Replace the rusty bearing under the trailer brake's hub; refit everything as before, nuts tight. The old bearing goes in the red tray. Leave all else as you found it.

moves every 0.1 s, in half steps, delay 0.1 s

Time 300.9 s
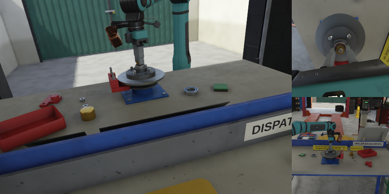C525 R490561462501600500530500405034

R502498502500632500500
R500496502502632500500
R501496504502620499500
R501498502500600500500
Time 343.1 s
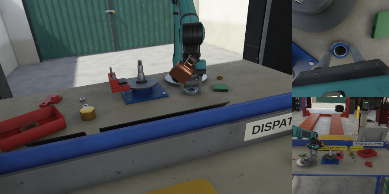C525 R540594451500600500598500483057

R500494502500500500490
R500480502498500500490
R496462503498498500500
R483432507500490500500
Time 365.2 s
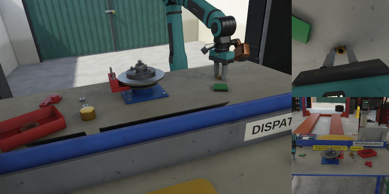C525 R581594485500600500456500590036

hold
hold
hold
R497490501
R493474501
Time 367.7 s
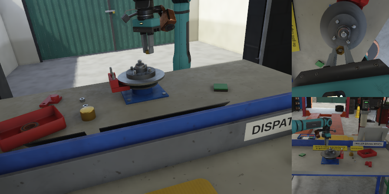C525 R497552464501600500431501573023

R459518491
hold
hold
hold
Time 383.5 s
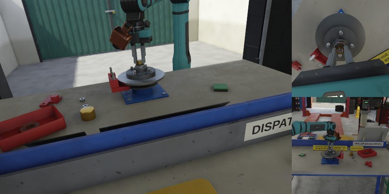C525 R490561462500600500593500464023

R502498503500632500500
R500498503500632500500
R501498503501634498500
R501498503501634498500
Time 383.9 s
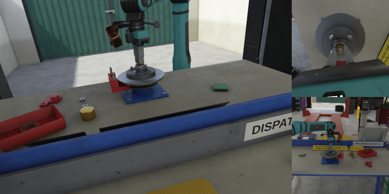C525 R490561462500600500540500408023

R502498502500632498500
R502498502500632498500
R500498502500628498500
R501498502499610498500
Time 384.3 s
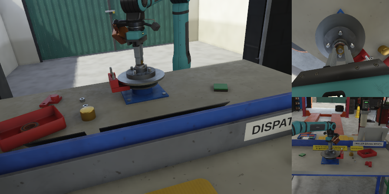C525 R490561462500600500462500408023

R501498502499586498500
R501498501499550499500
R502498501498524499500
hold
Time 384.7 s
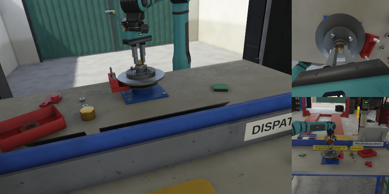C525 R490561462500600500418500442023

hold
hold
R501498503498500499511
hold
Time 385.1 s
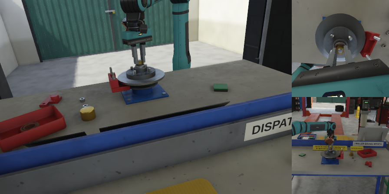C525 R490561462500600500417500445023

hold
hold
R501496503500476500500
R501496503500434500500
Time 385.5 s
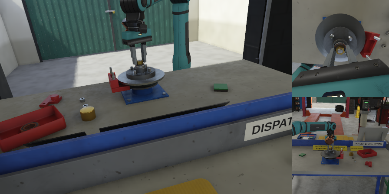C525 R490561462500600500418500443034

R502496501500394500500
R502498501499374502500
R502498503498368501500
R502498504498366501500
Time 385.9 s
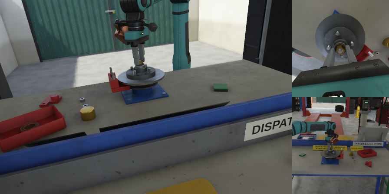C525 R490561462500600500463500407034

R501498504500366500500
R500498502500368500500
R500498502500368500500
R501496503498368499500
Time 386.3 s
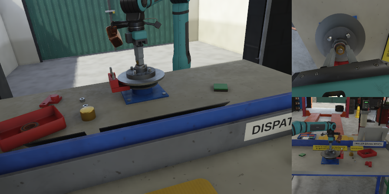C525 R490561462500600500550500413034

R501496503498368499500
R500496503499368501500
R500498503498368501500
R502498504498368501500
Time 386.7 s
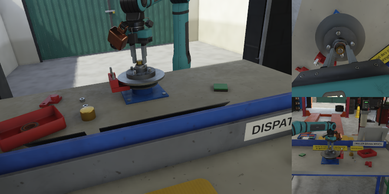C525 R490561462500600500594500466034

R501498504500368500500
R500496504500368500500
R500498502500368500500
R501498503500368500500
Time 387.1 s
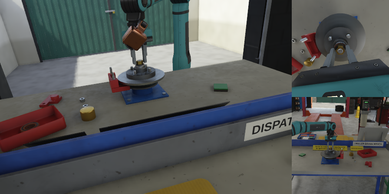C525 R490561462500600500590500543034

R501498503500368500500
R501496501500368500500
R501496502500380500500
R501498502500400500500
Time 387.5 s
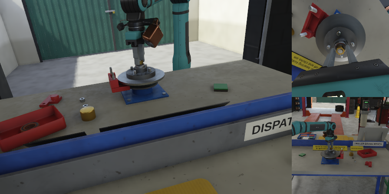C525 R490561462500600500532500595034

R501498504500432500500
hold
R500496502500488498500
hold
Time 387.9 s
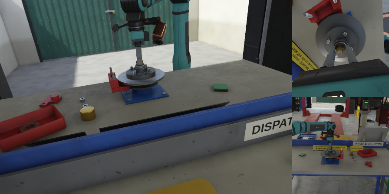C525 R490561462500600500494500600034

R500498502500500500466
hold
hold
hold
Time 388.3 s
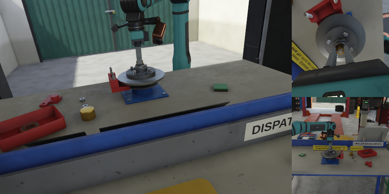C525 R490561462500600500493500600023

R502498502500524500500
R502498502500568500500
R502498502500608500500
R502498502500630500500
R502498501500636500500
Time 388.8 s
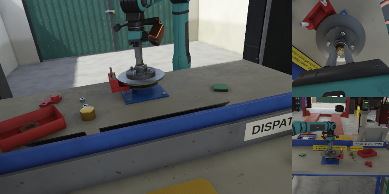C525 R490561462500600500525500597023

R501498502500638500500
R501498502500636500500
R502498501500636500500
R502498501500636500500
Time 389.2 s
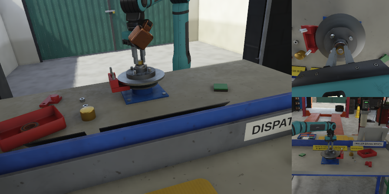C525 R490561462500600500588500548023

R501498503500636500500
R502498502500636500500
R500498502500636500500
R501498502500636500500
